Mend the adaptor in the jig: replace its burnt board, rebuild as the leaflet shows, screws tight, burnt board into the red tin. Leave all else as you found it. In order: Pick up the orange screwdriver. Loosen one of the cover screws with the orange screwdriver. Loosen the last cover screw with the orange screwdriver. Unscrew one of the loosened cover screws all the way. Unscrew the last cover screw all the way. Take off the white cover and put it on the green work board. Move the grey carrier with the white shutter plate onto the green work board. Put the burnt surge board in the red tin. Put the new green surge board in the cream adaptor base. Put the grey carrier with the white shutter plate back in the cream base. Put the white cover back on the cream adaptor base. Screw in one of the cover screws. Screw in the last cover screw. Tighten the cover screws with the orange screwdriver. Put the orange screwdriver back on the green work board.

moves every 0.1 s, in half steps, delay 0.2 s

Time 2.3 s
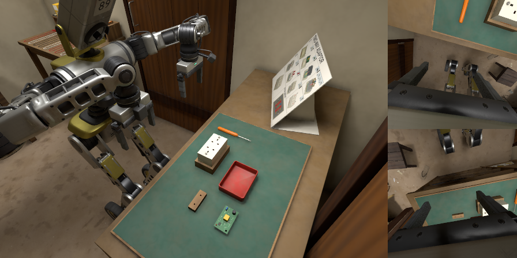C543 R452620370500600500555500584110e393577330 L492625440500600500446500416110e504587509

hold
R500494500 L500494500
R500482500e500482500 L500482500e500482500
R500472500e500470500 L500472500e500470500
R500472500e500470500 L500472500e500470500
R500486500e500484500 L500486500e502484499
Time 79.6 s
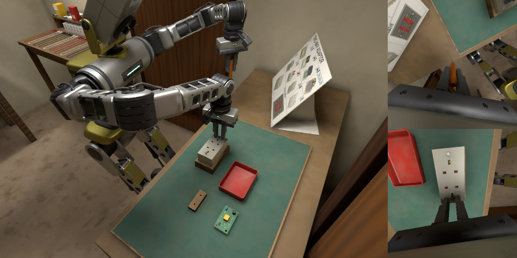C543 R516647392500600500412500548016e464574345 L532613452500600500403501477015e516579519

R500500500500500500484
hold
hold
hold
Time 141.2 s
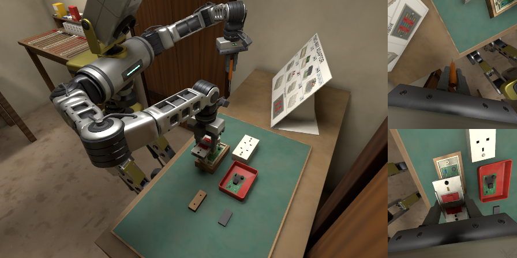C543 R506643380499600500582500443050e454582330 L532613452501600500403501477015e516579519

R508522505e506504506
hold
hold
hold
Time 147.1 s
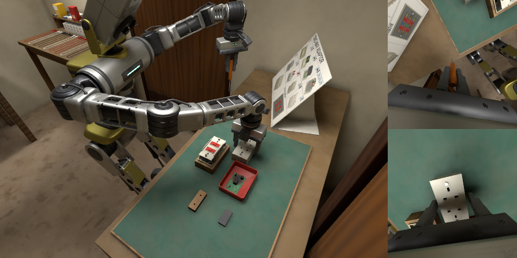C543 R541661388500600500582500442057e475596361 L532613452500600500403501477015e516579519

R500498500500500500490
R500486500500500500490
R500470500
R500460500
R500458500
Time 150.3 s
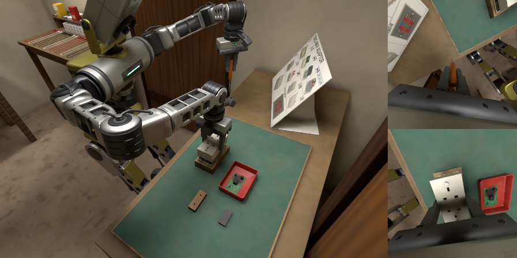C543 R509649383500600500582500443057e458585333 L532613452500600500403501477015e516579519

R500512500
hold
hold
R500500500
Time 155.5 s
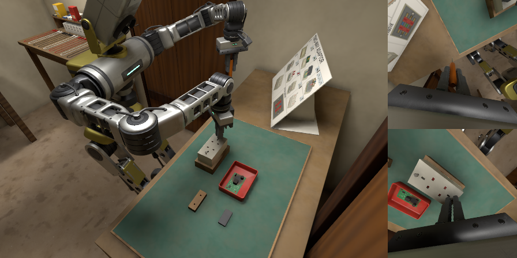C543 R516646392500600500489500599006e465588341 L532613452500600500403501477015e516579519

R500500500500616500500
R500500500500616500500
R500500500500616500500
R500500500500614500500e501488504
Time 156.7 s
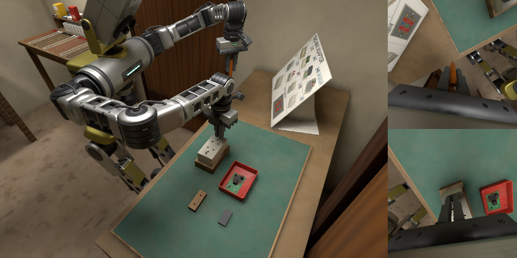C543 R516646392500600500556500417006e465584342 L532613452500600500403501477015e516579519

R500500500500614500500
R500500500500616500500
R500500500500616500500
R500500500500616500500
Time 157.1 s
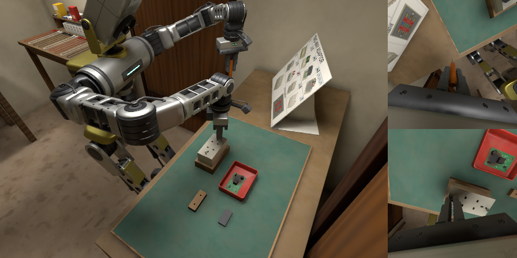C543 R516646392500600500471500404006e465581342 L532613452500600500403501477015e516579519

R500500500500616500500e499484504
R500500500500614500500
R500500500500614500500
R500500500500608500500
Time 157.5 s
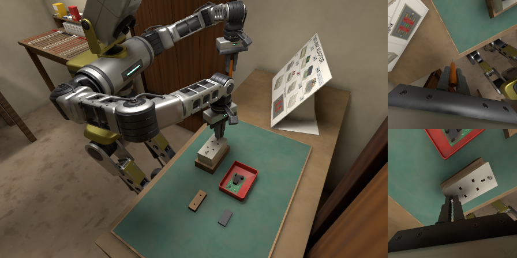C543 R516646392500600500407500462006e464579343 L532613452500600500403501477015e516579519

R500500500500568500500
hold
hold
R500500500500500500500
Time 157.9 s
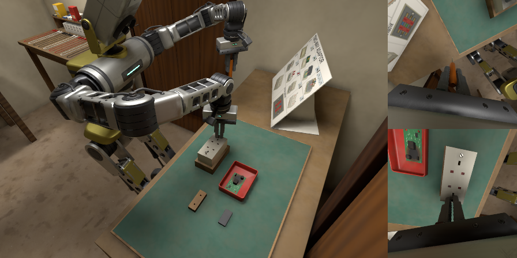C543 R516646392500600500403500524006e464577343 L532613452500600500403501477015e516579519

hold
R500500500500500500510
hold
hold
hold
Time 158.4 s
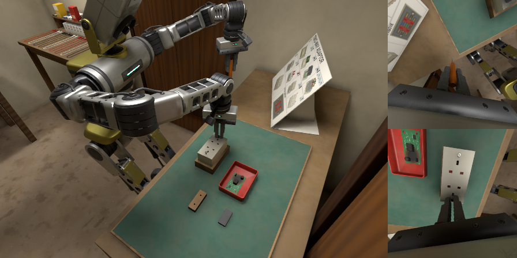C543 R516646392500600500403500524016e464577343 L532613452500600500403501477015e516579519

R500500500500492500500
R500500500500450500500
R500500500500408500500
R500500500500390500500
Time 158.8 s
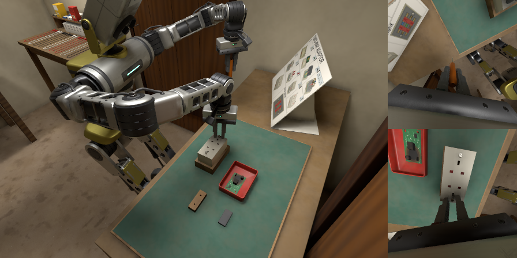C543 R516646392500600500400500508016e464578343 L532613452500600500403501477015e516579519

R500500500500386500500
R500500500500384500500
R500500500500384500500
R500500500500384500500e500502500
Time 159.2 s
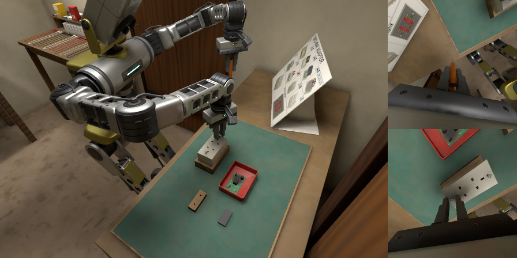C543 R516646392500600500429500429016e465581342 L532613452500600500403501477015e516579519

R500500500500386500500
R500500500500386500500
R500502500500384500500
R500500500500384500500
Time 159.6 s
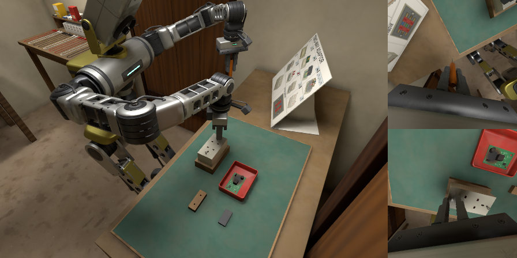C543 R516646392499600500510500400016e465582342 L532613452500600500403501477015e516579519

R500500500502386499500
R500500500502386499500
R500500500500384500500
R500500500500384500500
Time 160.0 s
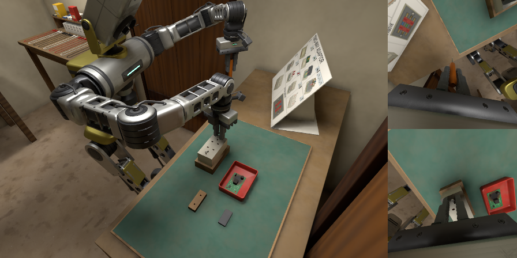C543 R516646392500600500583500444016e465585342 L532613452500600500403501477015e516579519

R500500500500386500500
R500500500500386500500
R500500500500384500500e500500500
R500500500500384500500
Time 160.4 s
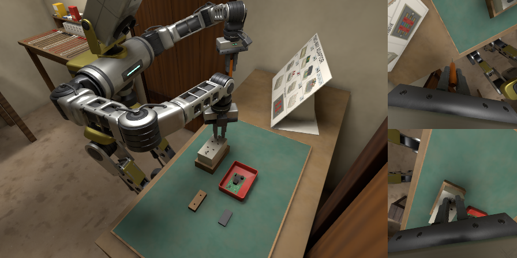C543 R516646392500600500596500529016e465587341 L532613452500600500403501477015e516579519

R500500500500384500500
R500502500500386500500
R500500500500386500500
R500500500500384500500
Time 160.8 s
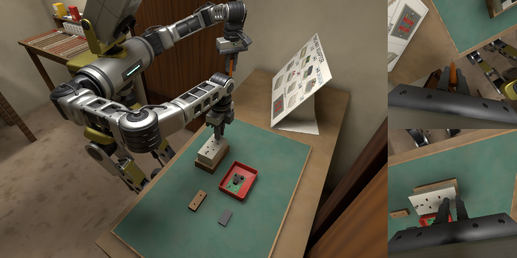C543 R516646392500600500538500592016e465588341 L532613452500600500403501477015e516579519

R500500500500392500500
R500500500500434500500
R500500500500478500500
hold
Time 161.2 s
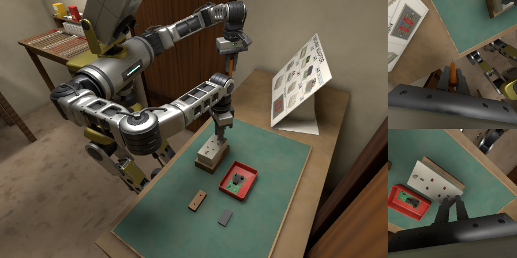C543 R516646392500600500467500594016e465589341 L532613452500600500403501477015e516579519

hold
R500500500500500500484
hold
hold
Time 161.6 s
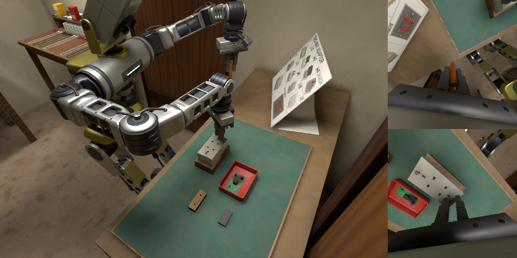C543 R516646392500600500465500594006e465589341 L532613452500600500403501477015e516579519

hold
R500500500500510500500
R500500500500550500500
R500500500500592500500e501490502
R500500500500612500500
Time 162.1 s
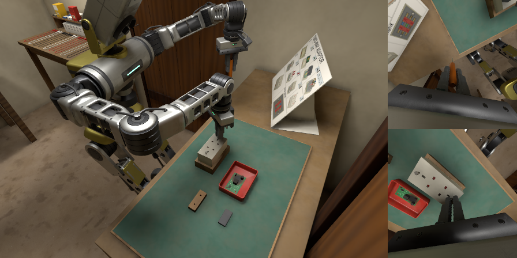C543 R516646392500600500473500596006e465589341 L532613452500600500403501477015e516579519

R500500500500616500500
R500500500500616500500
R500500500500614500500
R500500500500614500500
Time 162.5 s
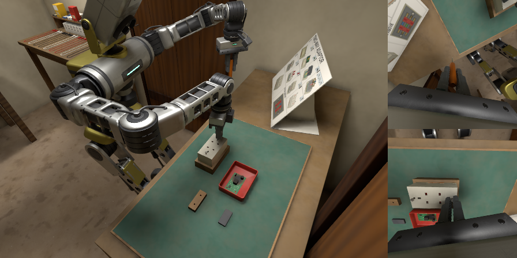C543 R516646392500600500555500584006e465587341 L532613452500600500403501477015e516579519

R500500500500616500500
R500500500500616500500e501488504
R500500500500616500500
R500500500500616500500
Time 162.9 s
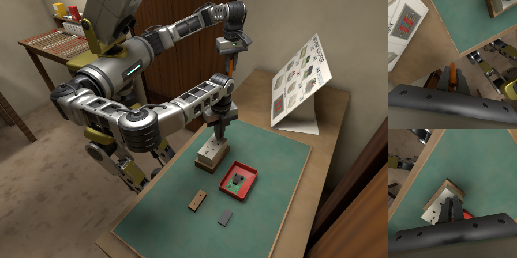C543 R516646392500600500599500511006e465586342 L532613452500600500403501477015e516579519

R500500500500616500500
R500500500500616500500
R500500500500614500500
R500500500500614500500
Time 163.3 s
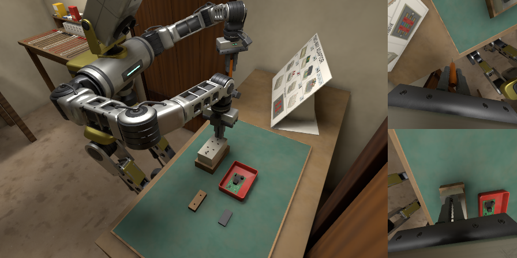C543 R516646392500600500571500430006e465584342 L532613452500600500403501477015e516579519

R500500500500616500500
R500500500500616500500e499484503
R500500500500616500500
R500500500500616500500
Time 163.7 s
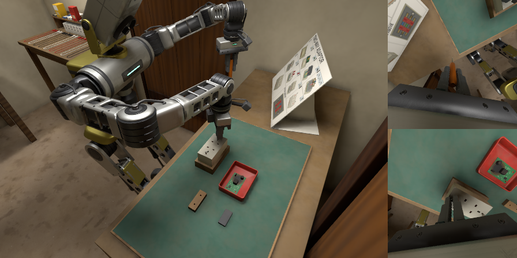C543 R516646392500600500491500400006e465582342 L532613452500600500403501477015e516579519

R500500500500616500500
R500500500500616500500
R500500500500616500500
R500500500500614500500
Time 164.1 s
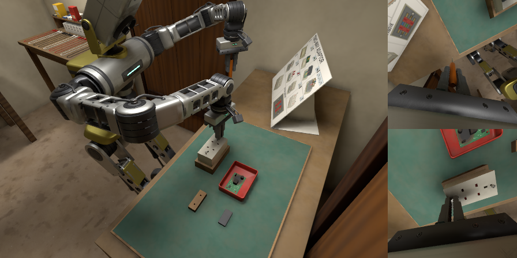C543 R516646392500600500417500445006e465580343 L532613452500600500403501477015e516579519

R500500500500606500500
R500500500500566500500
R500500500500524500500
hold
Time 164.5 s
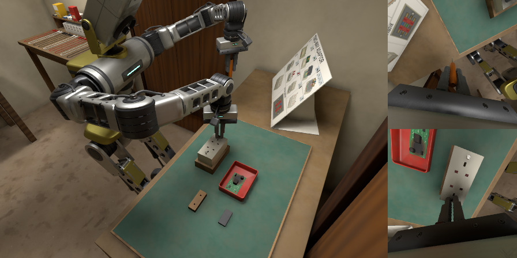C543 R516647392500600500402500522006e464578343 L532613452500600500403501477015e516579519

hold
hold
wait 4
R500500500500500500510
hold
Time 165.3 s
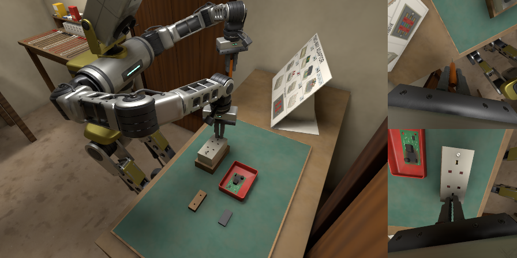C543 R516647392500600500404500526006e465578343 L532613452500600500403501477015e516579519

hold
hold
R500500500500472500500
R500500500500426500500e499502498
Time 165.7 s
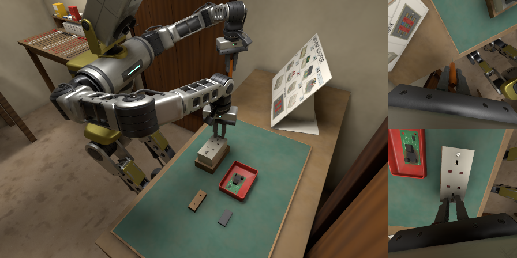C543 R516647392500600500404500526016e465578343 L532613452500600500403501477015e516579519

R500500500500396500500
R500500500500386500500
R499500498500384500500
R499500498500384500500
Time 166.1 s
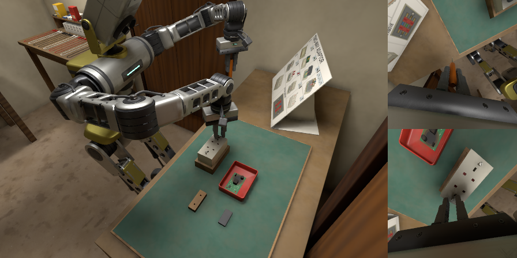C543 R516646392500600500409500458016e465580343 L532613452500600500403501477015e516579519

R500500500500384500500
R500500500500384500500
R500500500500384500500
R500500500500384500500
